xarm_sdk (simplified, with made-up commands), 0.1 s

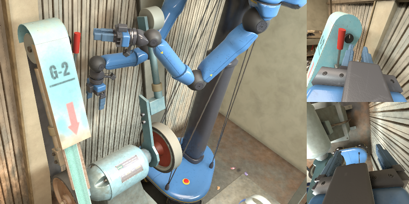R 566 -216 896, 0 0 -100, 0 -100 0, 94. L 648 -117 1335, 86 -51 4, -51 -86 0, 25. Camera 1336 835 1952, -59 -52 -61, -73 66 15
right.set_servo_cartesian([566.5, -215.6, 895.6, -180.0, 0.0, 0.0])
right.set_gripper_position(850)
left.set_servo_cartesian([648.3, -116.9, 1335.4, -4.5, -88.0, 153.6])
left.set_gripper_position(224)

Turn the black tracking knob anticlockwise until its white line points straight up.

right.set_servo_cartesian([566.9, -215.7, 895.3, -180.0, 0.0, 0.0])
left.set_servo_cartesian([629.5, -105.2, 1334.0, -2.3, -87.8, 151.5])
left.set_gripper_position(586)
